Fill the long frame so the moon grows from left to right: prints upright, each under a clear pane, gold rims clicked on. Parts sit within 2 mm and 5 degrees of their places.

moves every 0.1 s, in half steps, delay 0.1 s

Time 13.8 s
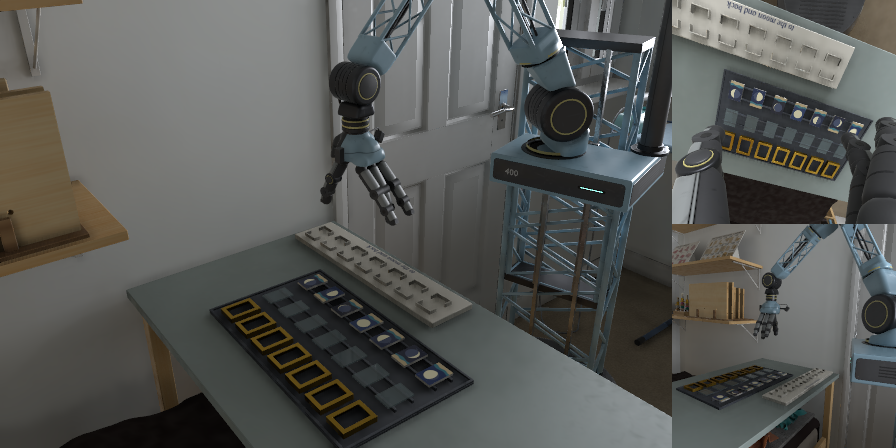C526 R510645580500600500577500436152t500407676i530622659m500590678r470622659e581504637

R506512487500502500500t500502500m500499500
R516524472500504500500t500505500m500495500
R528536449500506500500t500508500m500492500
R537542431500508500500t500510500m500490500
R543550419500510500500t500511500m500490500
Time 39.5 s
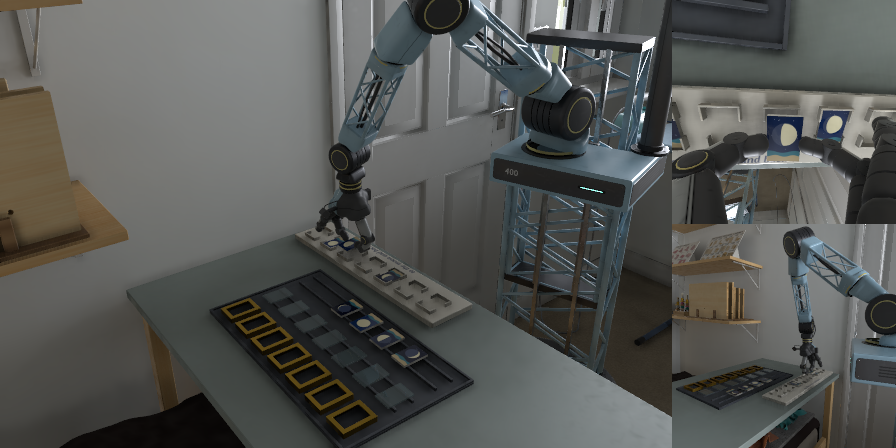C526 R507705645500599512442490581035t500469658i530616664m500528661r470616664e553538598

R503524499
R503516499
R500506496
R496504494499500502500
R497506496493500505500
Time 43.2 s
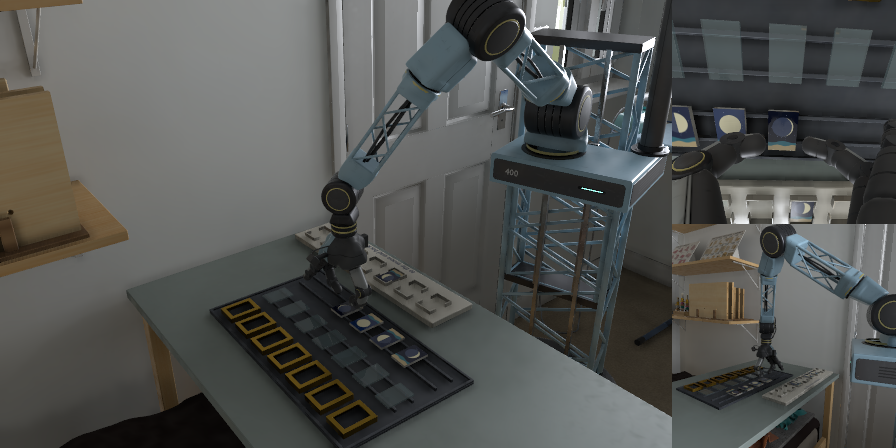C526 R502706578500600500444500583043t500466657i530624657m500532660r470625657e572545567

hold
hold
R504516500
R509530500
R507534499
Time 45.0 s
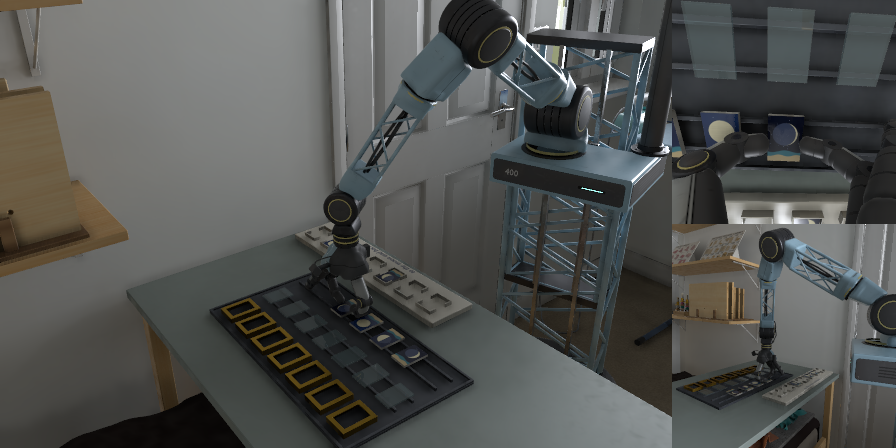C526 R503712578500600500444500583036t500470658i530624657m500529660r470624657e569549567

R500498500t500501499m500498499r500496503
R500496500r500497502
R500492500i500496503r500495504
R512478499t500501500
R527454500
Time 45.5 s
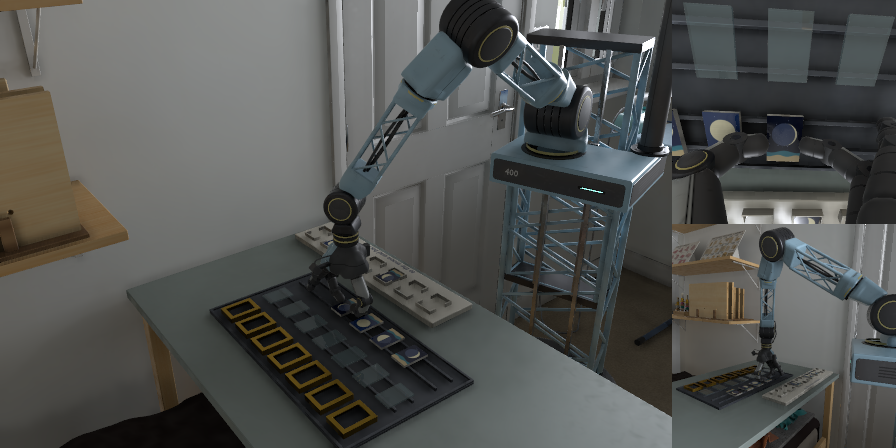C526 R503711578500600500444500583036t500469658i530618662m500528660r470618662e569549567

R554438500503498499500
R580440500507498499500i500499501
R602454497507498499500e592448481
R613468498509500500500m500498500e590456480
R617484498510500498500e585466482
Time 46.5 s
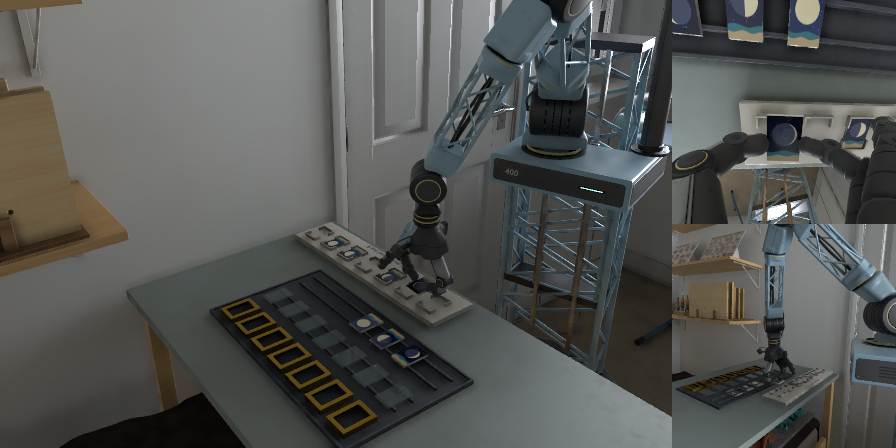C526 R552699578499599511442491581035t500469658i530616664m500528660r470616664e606529561

R525524499503500499500
R509522500
R502516501
hold
hold
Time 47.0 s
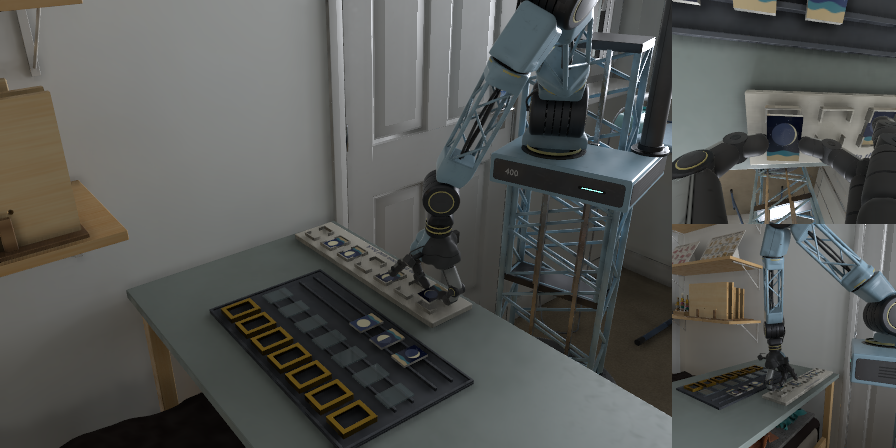C526 R555704578500599512442490581035t500469658i530616664m500528660r470616664e604531559

hold
hold
hold
R503514504
R504526504
R503526504
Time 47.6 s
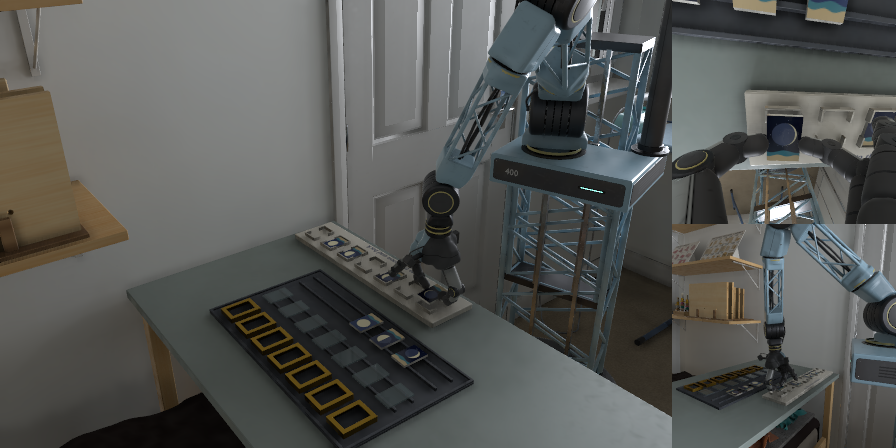C526 R556706579500599512442490581035t500469658i530616664m500528660r470616664e602533559

R500514500
R499506497
R498504495498500499500
R500508496492500503500e471492522
R500508500488500505500
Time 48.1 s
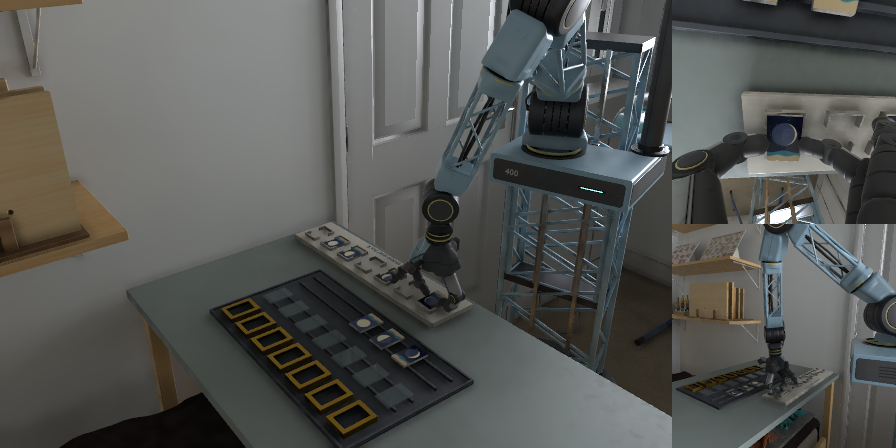C526 R556709578500599512442490581036t500469658i530616664m500528660r470616664e600534559

R500508504491500504500
R500508504495500502500
R500506500496500500500t500501500
R500502500
Rm500497499
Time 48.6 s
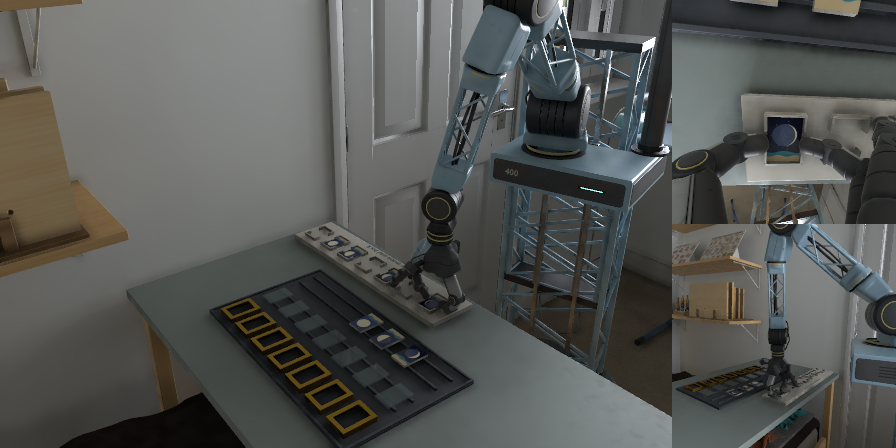C526 R555711578497600505442495581035t500470658i530616664m500528661r470616664e588531569

hold
hold
hold
Rm500499500
R500498500t500501500m500501500
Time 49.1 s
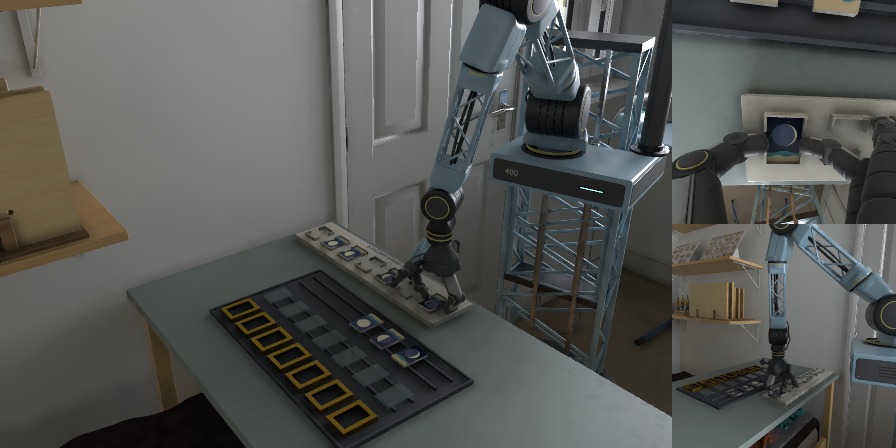C526 R556711578497600504442495581035t500469658i530616664m500528661r470616664e587531569

R500490500t500499500
R499480497m500501500
R495464484t500497500i500502498m500503500r500502498e550482489
R487454464t500496500i500506496r500505496e564480483
R473452437498500499500t500497500i500507494r500507494e574492468
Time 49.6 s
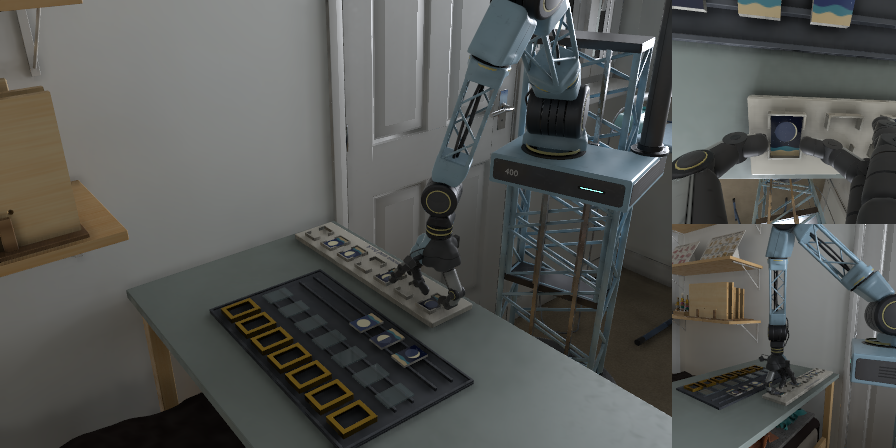C526 R554704575497600504442495581040t500468658i530617663m500531661r470617663e597527567

R462460414498502499500i500506495r500506495e571508457
R455472397498502499500i500504496r500504496
R455484393498502499500i500503498r500503498
R453496392496500498500
R454506395496500498500
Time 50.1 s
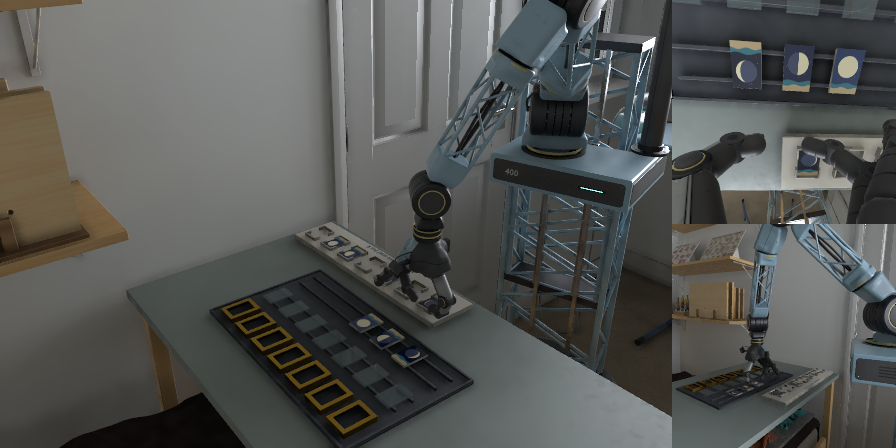C526 R545698552499600503443497582042t500466658i530624657m500532661r470625657e608531558

R459514403496502498500
R465522418496502500500
R475528443
R485530468
R496526487
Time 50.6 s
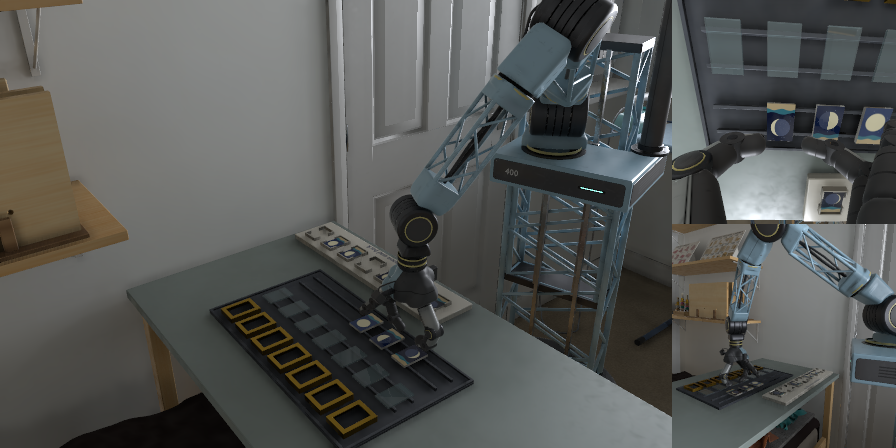C526 R536703530500600501444499583042t500466658i530625657m500532661r470624657e607545547

R499518497e492512494
R499508502e496506498
Re497500501
hold
hold
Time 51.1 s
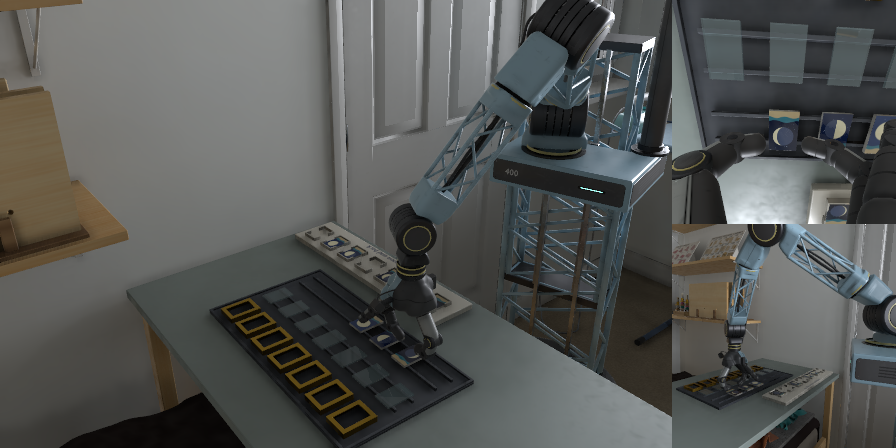C526 R536706530500600500444500583042t500466658i530625657m500532661r470624657e606547547

hold
R502516501
R504530500
R504532500
R502524501498500499500
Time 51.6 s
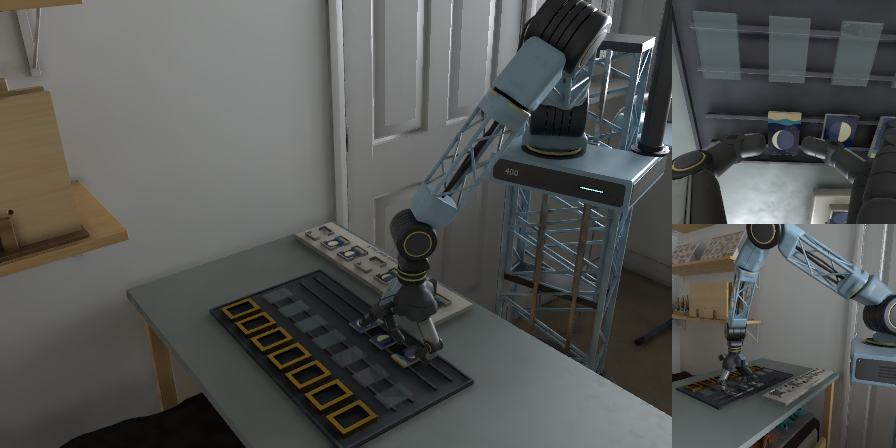C526 R536710530500600500444500583042t500466658i530625657m500532661r470624657e604549545

R501514503
R500508500
hold
hold
hold
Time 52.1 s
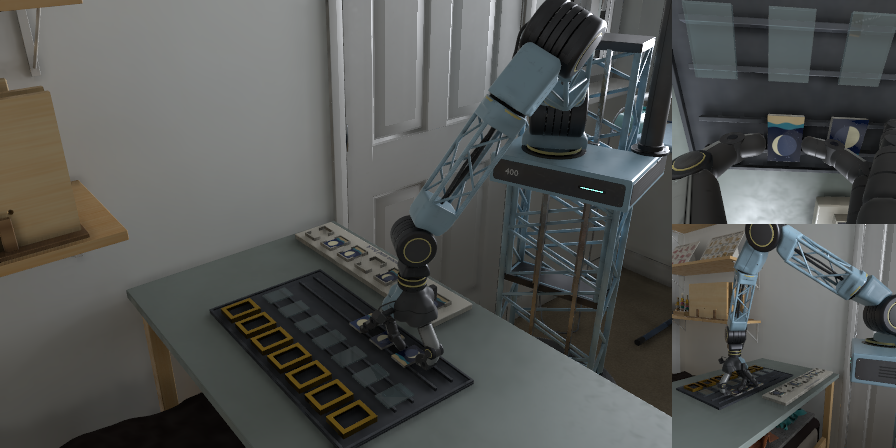C526 R536712530500600500444500583042t500466658i530625657m500532661r470624657e603550545

Rt500503500m500498500
Rt500506500m500494500
Rt500506500
Rt500505500m500494500
Rt500500499m500497499
Ri500498502r500498502
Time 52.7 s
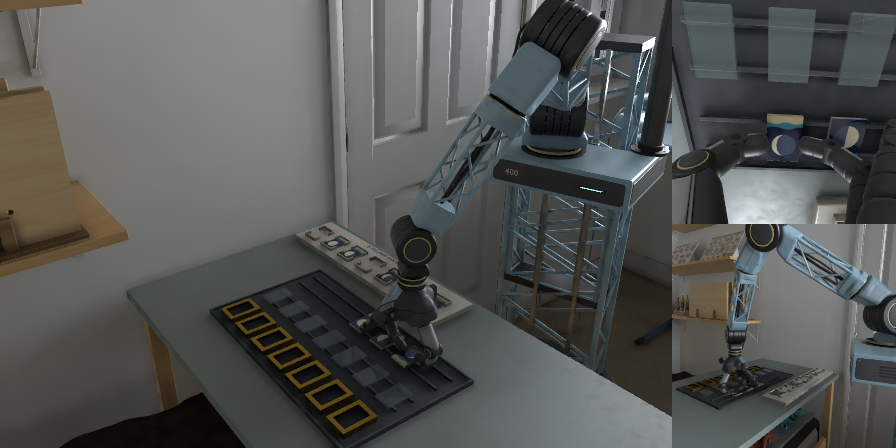C526 R536712530500600500444500583035t500469659i530625657m500528661r470624657e603550545

Ri500496503m500498498r500497503
R500500500t500501499i500496503r500496503
R500496500i500497503
R500494500t500502499i500495504m500498500r500498502
R499488502500498500500r500496503
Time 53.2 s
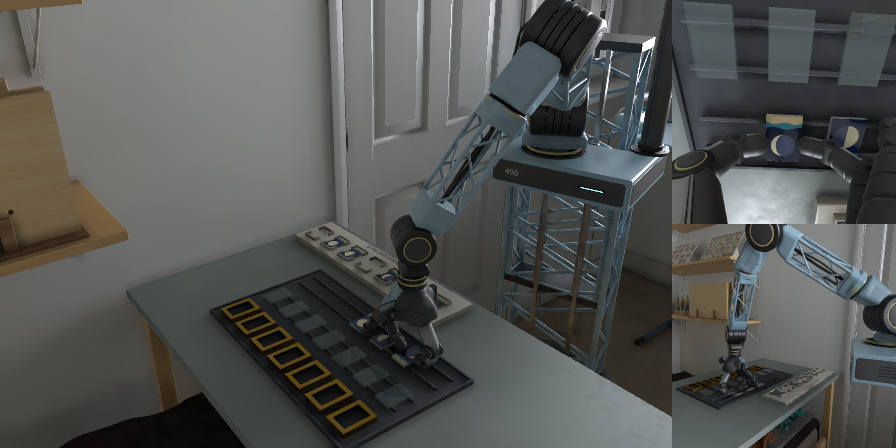C526 R536712530500600500444500583036t500468658i530621660m500527660r470620661e603550546

R500468509500488500500
R501446516502478501500r500498502e518458522
R504438529502460501500r500499501e513448533
R505446538503444499500e502446541
R505462547503436499500r500501499
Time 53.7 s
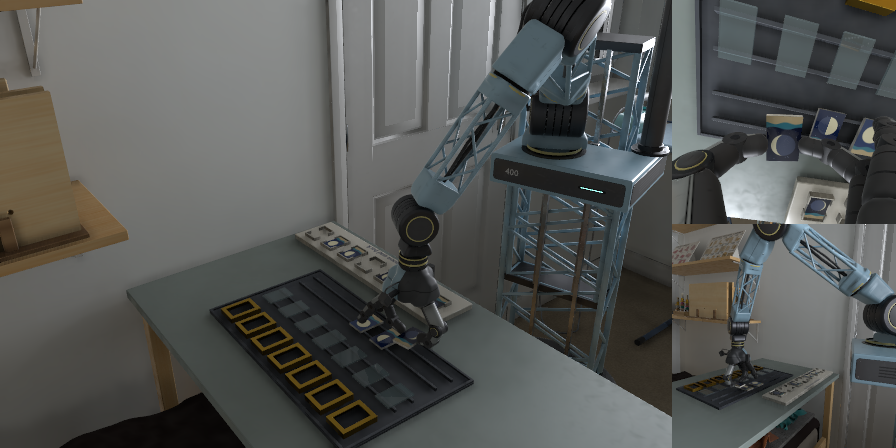C526 R537700535499600500423499564035t500469658i530616664m500528661r470616664e605539553

R505476552504432500500r500501499
R506490550504430500500
R506496550504430502500r500499501
R505500552502430501500
R508500551502430501500
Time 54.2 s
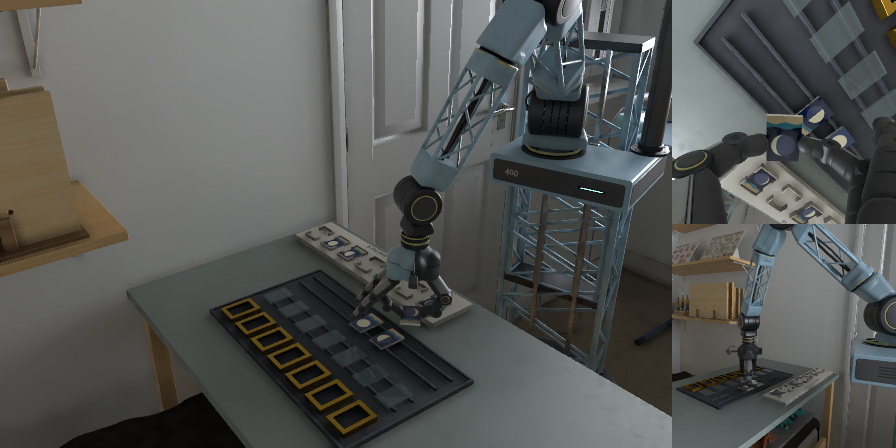C526 R539697549497600502400497505035t500469658i530616664m500528661r470617664e597529565

R506500550502432501500r500501499
R506500550502432501500
R505498552502430501500
R507500553502430501500r500499500
R508500551499430502500
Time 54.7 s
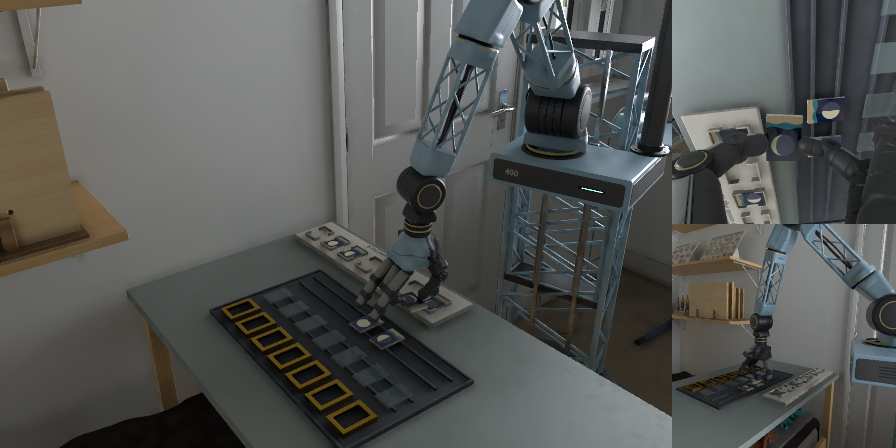C526 R540697562494600500417496444035t500469658i530616664m500528661r470617663e587522580

R508500551499430502500
R505498552499432502500
R506500550499432502500
R506500550499430502500
R505500552497430501500
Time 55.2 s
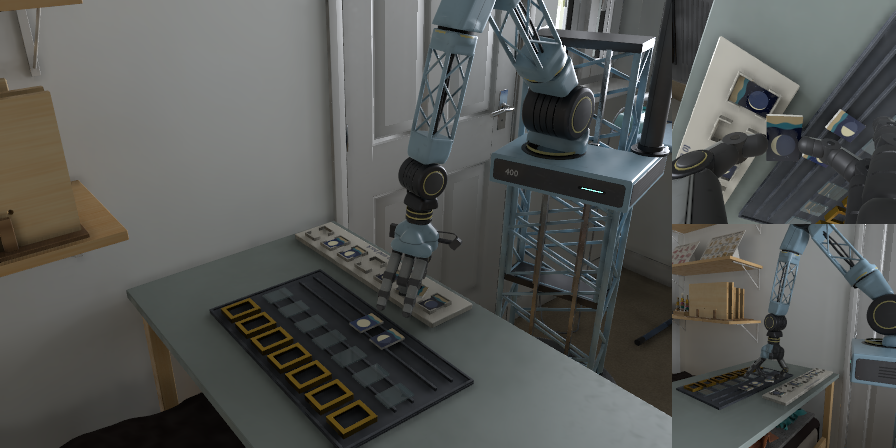C526 R541697574493600496462493408035t500469658i530616664m500528661r470616664e578519595

R507500553497430501500
R507500553497432501500
R506502550497432501500
R505506549498432499500
R502512546498438499500
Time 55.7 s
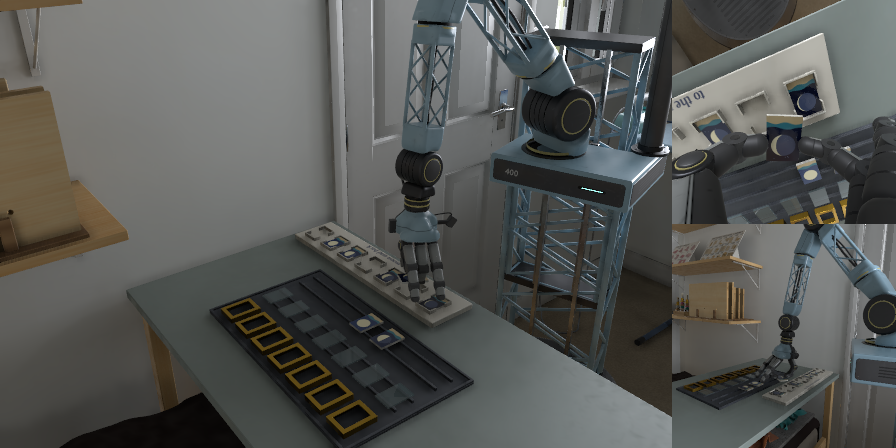C526 R543697589497599490531491405035t500469658i530616664m500528661r470616664e565517619

R504518538498448499500
R505522527498464499500
R503524517498480499500
R501524507498492499500
R502520501
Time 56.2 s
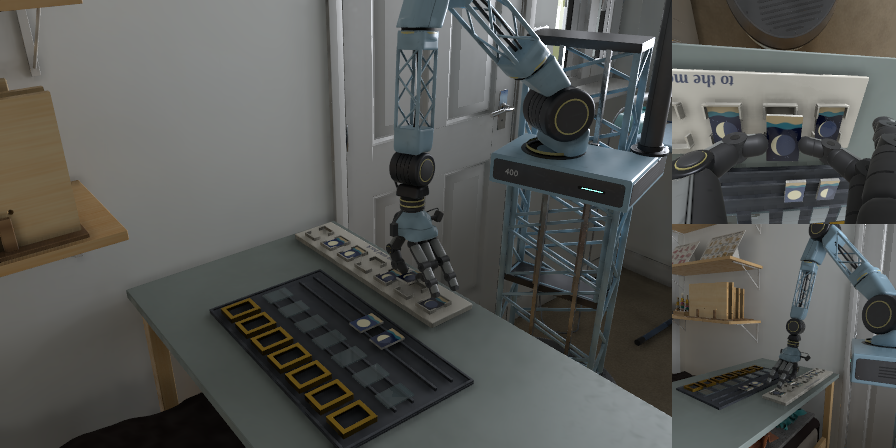C526 R544703595501599488558490419035t500469658i530616664m500528661r470616664e557522627

R500510500502500501500
hold
R500500500499500502500
hold
R500500500500500500500
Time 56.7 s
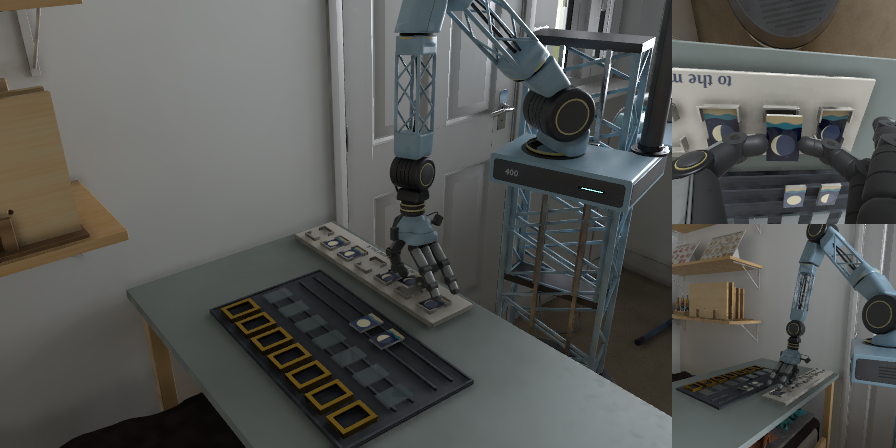C526 R544704595500599488558490419035t500469658i530616664m500528661r470616664e557523625

hold
hold
hold
R497512501
R496524500
R496524498
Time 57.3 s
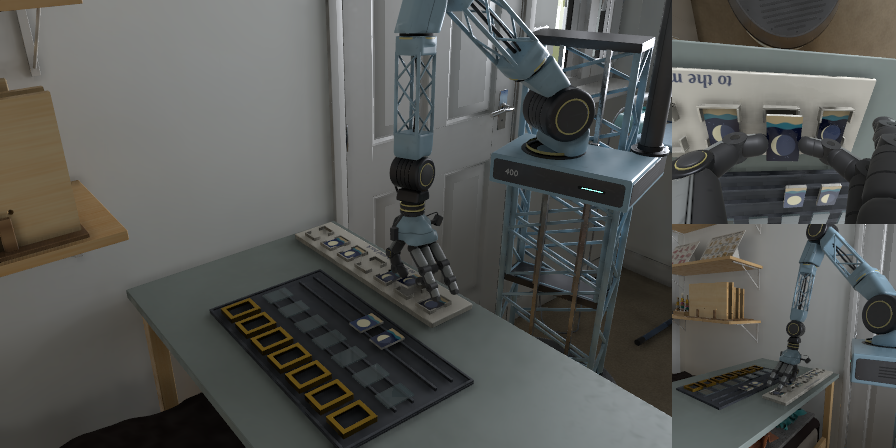C526 R543706595500599488558490419035t500469658i530616664m500528661r470616664e555525624

R500514500
R503506504
R504502506
R500504504506500496500
R500508500512500495500
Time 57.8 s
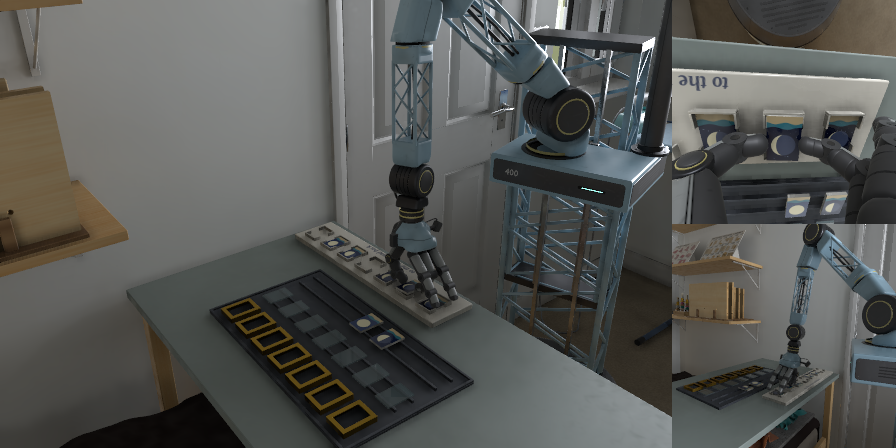C526 R543709596500599488558490419035t500469658i530616664m500528661r470616664e553527622

R499510497512500495500
R499510497
R500506500503500499500
R500504500502500501500
hold
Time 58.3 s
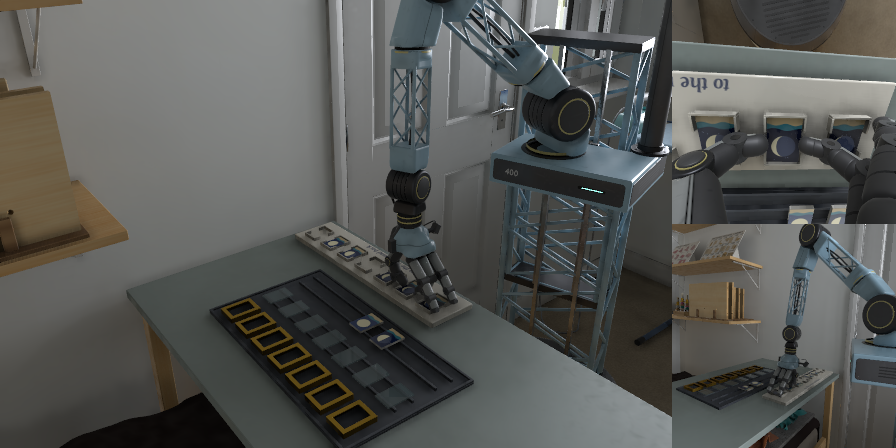C526 R543711596503600495558494419035t500469658i530616664m500528661r470616664e553529617

hold
hold
hold
R501498498t500501500m500498499r500499501
R500496500m500499500r500500501
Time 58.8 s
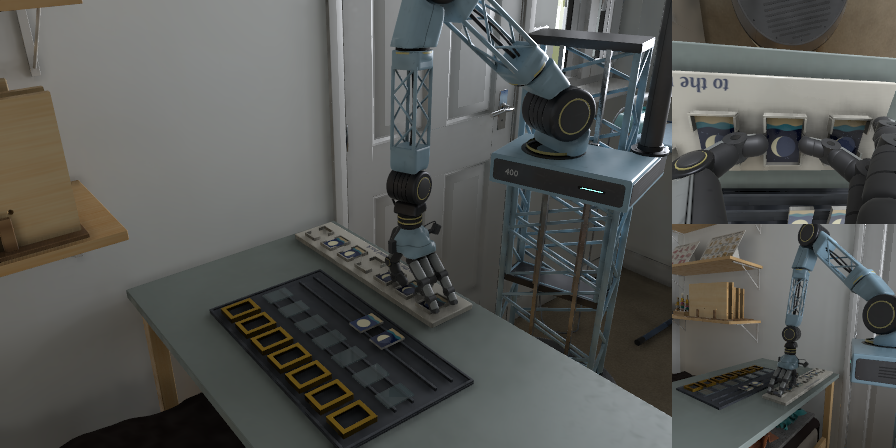C526 R543711595503600495558494419035t500469658i530616664m500528661r470616664e554529616

R500490500t500499500m500501500r500500499
R499480497r500500499
R495464484t500498500m500502500r500500499
R487452464t500496500i500504497m500504500r500505497
R476452437502500501500t500498500i500506495r500505497e534474486
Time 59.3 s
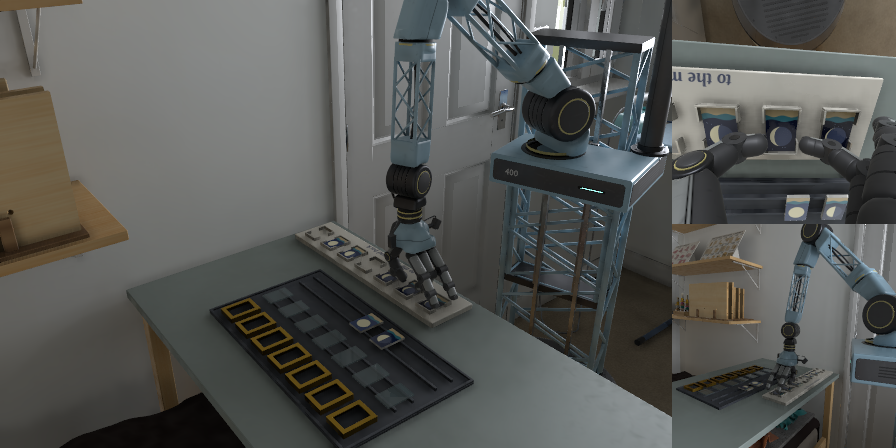C526 R542704592503600495558495419039t500467658i530617664m500530661r470617663e558523619

R466460412504500502500i500507494m500503499r500506495
R461472394504502502500m500501499r500504496
R459482390i500503497r500504497
R456494391502502501500
R458506392504502502500i500501499
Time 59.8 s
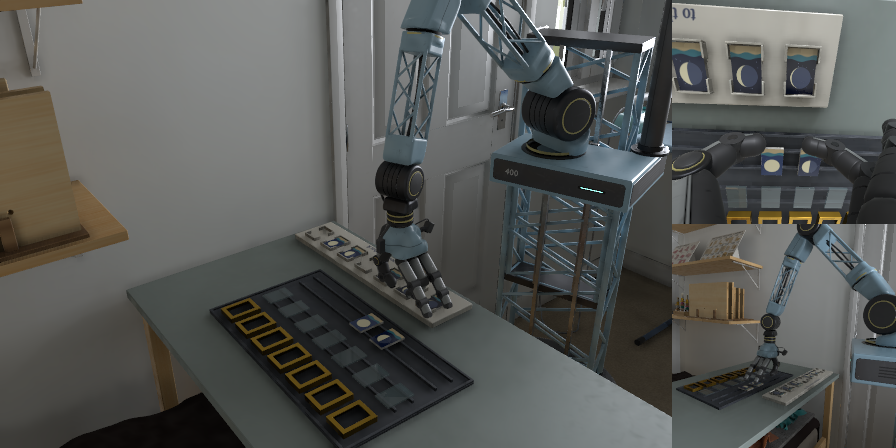C526 R532697566502600498557497418042t500466658i530623658m500532660r470625657e562524607

R462516401
R470522416501500503500
R478528445501500503500
R487530464
R494526486
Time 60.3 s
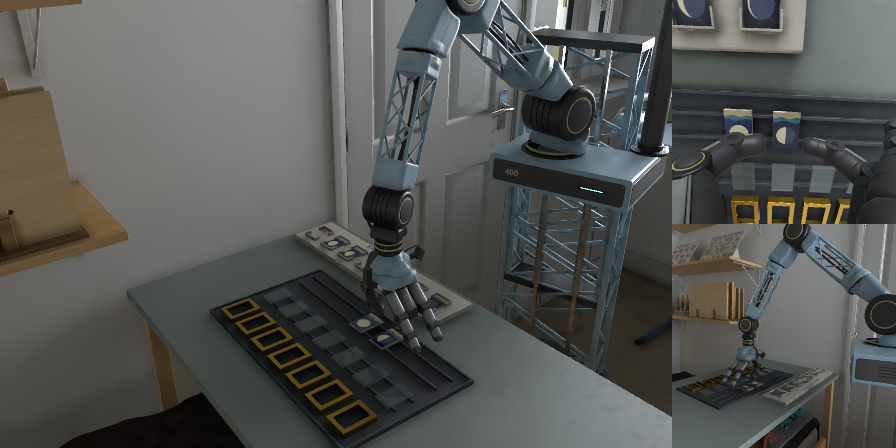C526 R525703547501600500556500417042t500466658i530624657m500532660r470625657e559534593

R497516496
R501508503
hold
hold
hold
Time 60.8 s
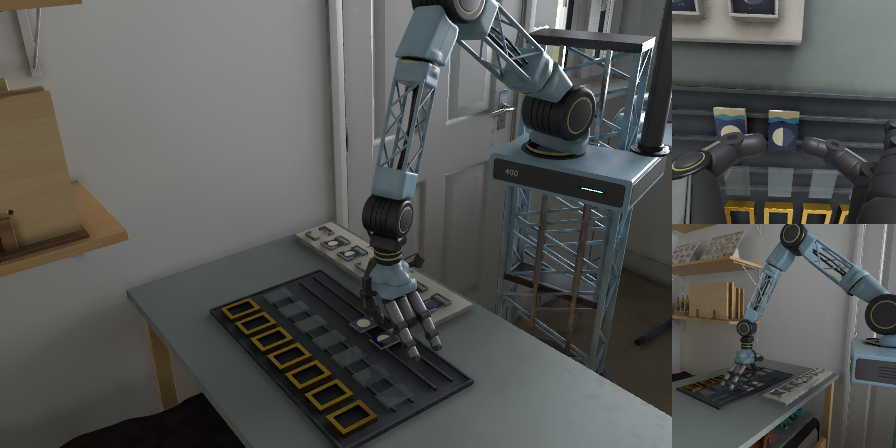C526 R525706546500600500556500417042t500466658i530624657m500532660r470625657e558536592

hold
R496514500
R493528501
R496532500
R500524500
R502514501
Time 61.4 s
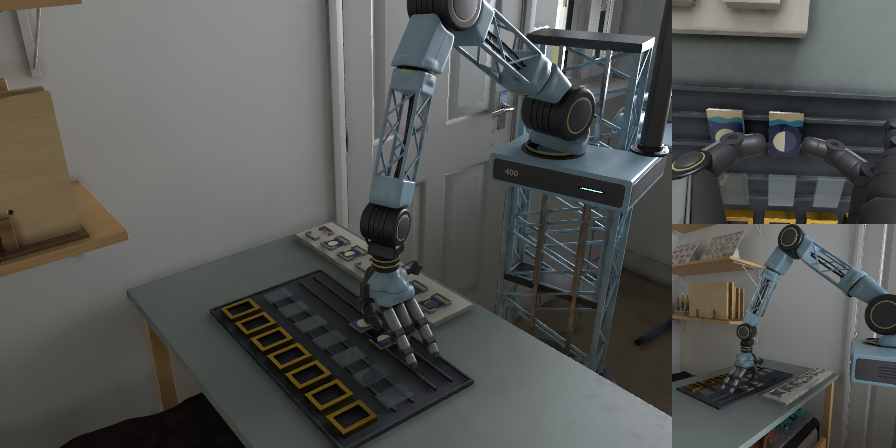C526 R524711546500600500556500417042t500466658i530624657m500532660r470625657e556540590

hold
R500502500
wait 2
Rt500505500m500497500
Rt500506500m500495500
hold
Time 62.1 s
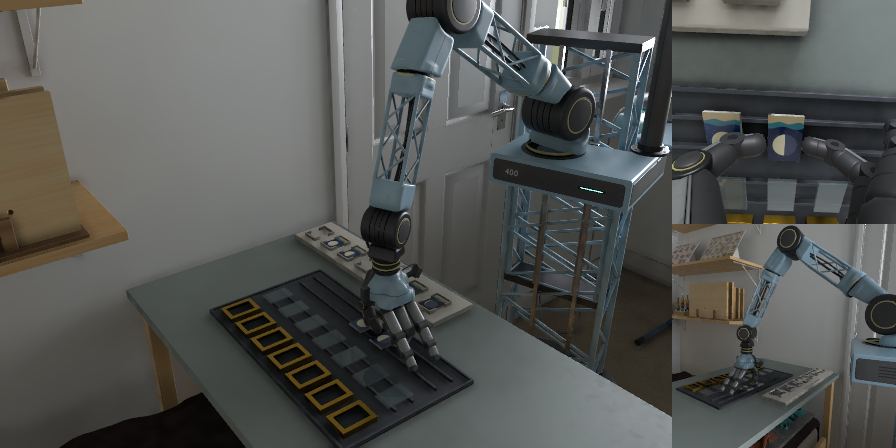C526 R524712546500600500556500417040t500468658i530624657m500531660r470625657e556541590

Rt500504500m500495500
Rt500499500i500500501m500498499
Ri500497503r500498502
Ri500495505r500497503
R500498500t500501499i500494505m500498499r500496503
R500496500r500497503
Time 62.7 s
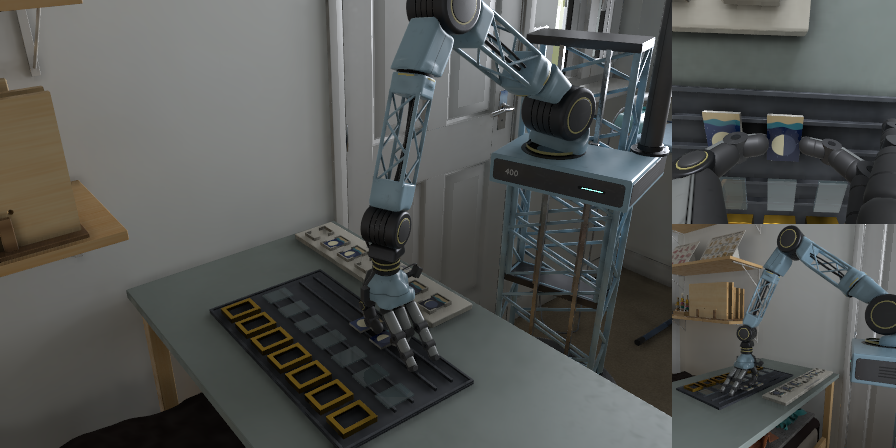C526 R524712546500600500556500417036t500469658i530622660m500528660r470623659e556541590

R500494500i500499501r500498502
R499478511i500497502r500496503
R499452529m500498500r500498501
R497438559497500501500i500499501
R494440589496498500500i500499500r500504497
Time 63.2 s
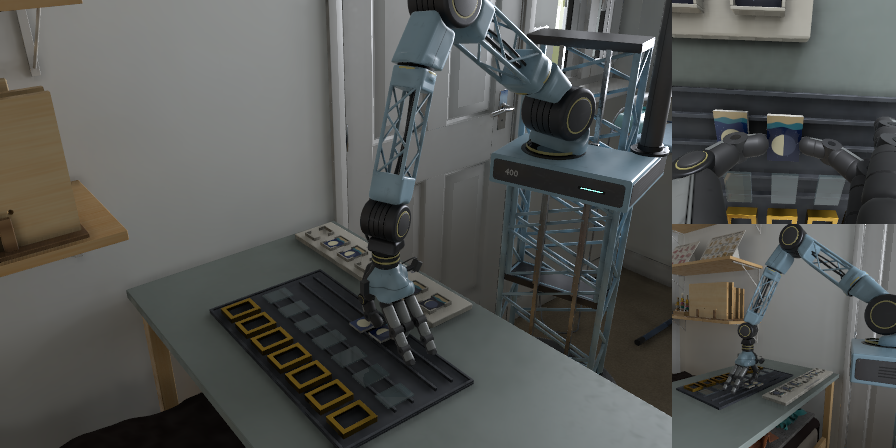C526 R524705550500600500557500417036t500469658i530616664m500528660r470614666e558533597

R491454612496498500500
R491468621496500500500i500499500
R494482624496500500500i500501500
R493494626495500497500
R493500626495498497500e488486597
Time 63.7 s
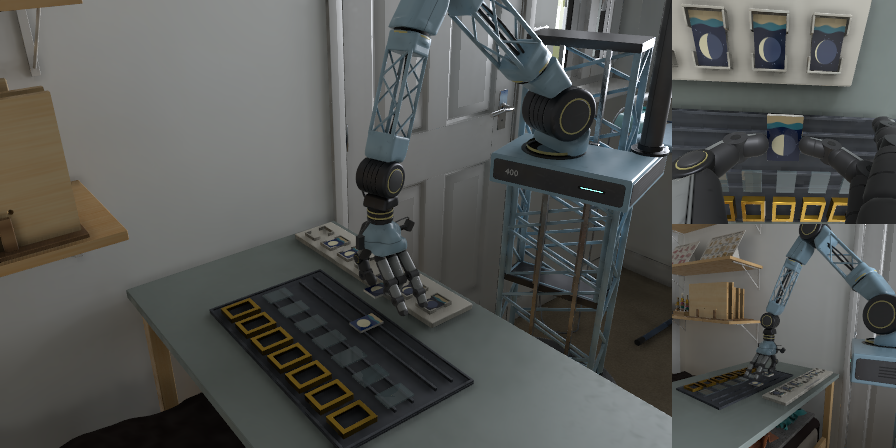C526 R522696580499600495557496418035t500469658i530617663m500528660r470619662e557523623

R492500623496500500500i500501499e496488581
R494500620496500500500e501488570
R494504624496500500500e499492569
R491510621e495500573
R493514608498500499500e490508578
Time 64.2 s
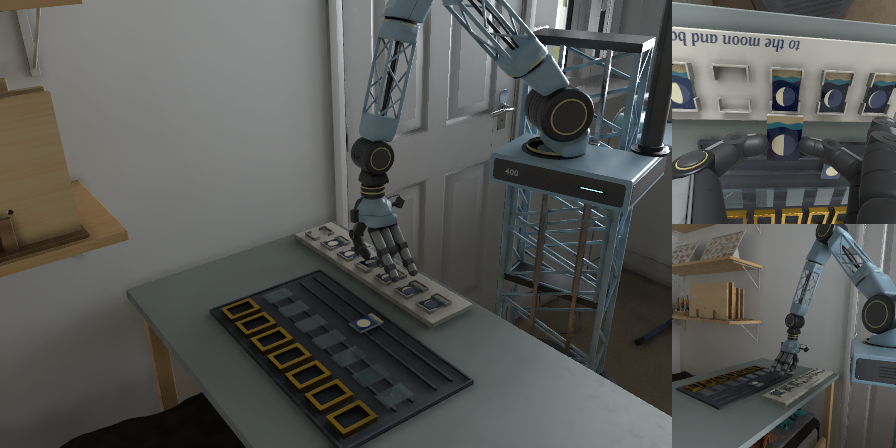C526 R520697612500599490558492419035t500469658i530615665m500528660r470619662e556521644

R494518584498498499500e488514570
R497522556e484518546
R499524529500500500500e482518522
R500522509e484516505
R499516502e488512496
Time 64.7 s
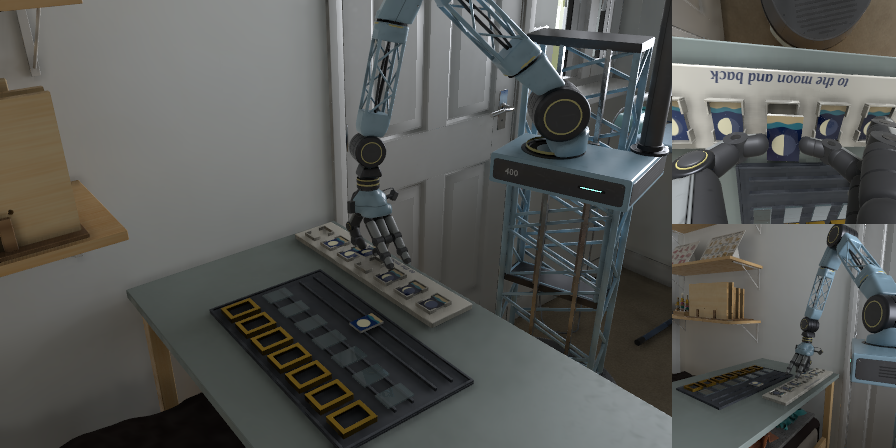C526 R519702629500599488558490419035t500469658i530615665m500528660r470619662e552525656

Re494506495
R501502498e497500496
Re501500498
Re501500498
Re501500498
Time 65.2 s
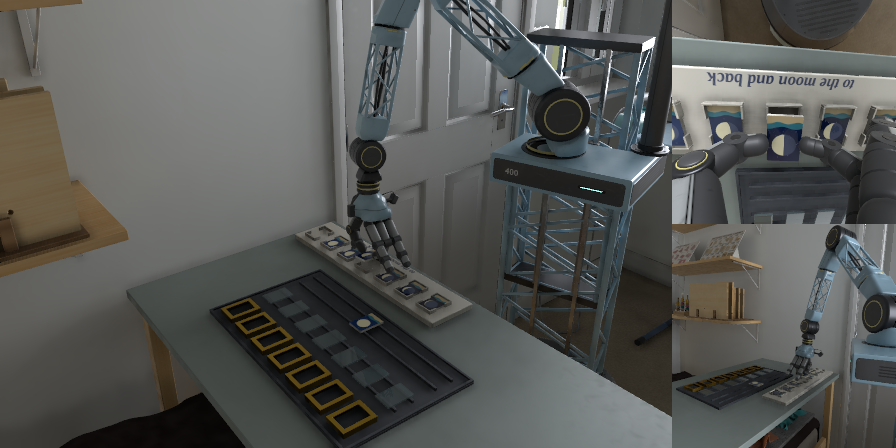C526 R518704629500599489558491419035t500469658i530615665m500528660r470619662e551526655

hold
hold
R503514499
R504528497
R503528499
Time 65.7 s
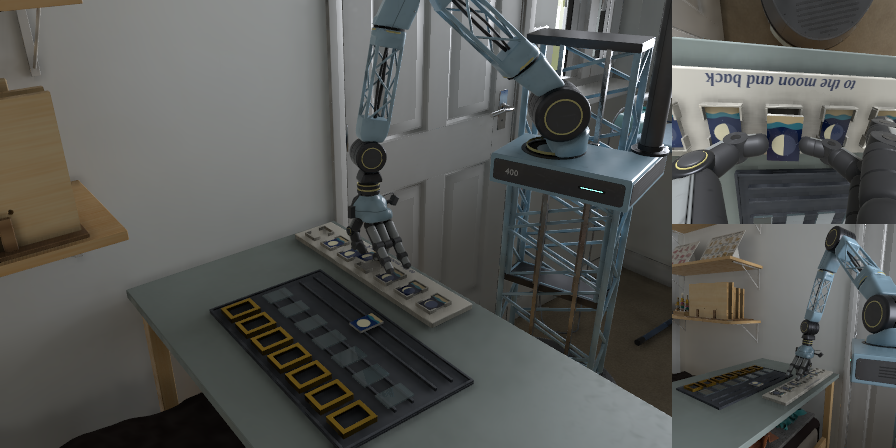C526 R519707628500599489558491419035t500469658i530615665m500528660r470619662e549528654

R502514501499500502500
R503504504
R504502506500500500500
R503506504504500496500
R500508500510500494500e493504443
